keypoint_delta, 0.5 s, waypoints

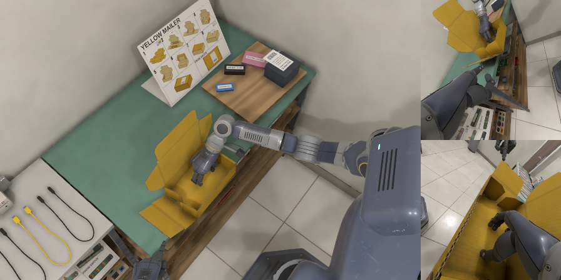R -19 1242 614, 0 100 1, -69 0 -73, 58, tips 15 10 125, 24 84 125, 7 82 125, -10 41 64, -21 39 58. L -172 1189 237, 0 100 7, -10 7 -99, 0, tips 39 -84 86, 27 -144 96, 5 -40 64, -10 -37 59, -21 -37 54. Base. Camera 2039, 0 85 53, 100 0 0

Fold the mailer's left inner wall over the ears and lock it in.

R502513501505499502499499495t500500500i500499501m500501500r500500500l500500500 L441471570497500499509500495t500500500i500499498m500500500r500500500l501500500 B500500500
